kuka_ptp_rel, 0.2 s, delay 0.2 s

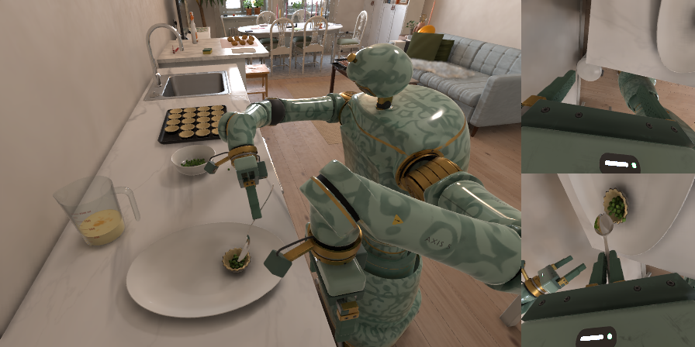R joints 112 -6 -77 61 -87 73 47, 534 224 114, -9 73 -68, -7 -68 -73, 7. L joints 165 72 -128 98 164 -140 77, 449 448 123, -6 0 -100, 0 -100 0, 110. Torso joints 184. Camera 586 690 547, -11 -82 -57, -99 15 -3

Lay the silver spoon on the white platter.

R: PTP_REL {A1 2.72, A2 -0.47, A3 -1.89, A4 1.49, A5 -2.66, A6 -0.76, A7 -0.40}
R: GRIP(0.0)
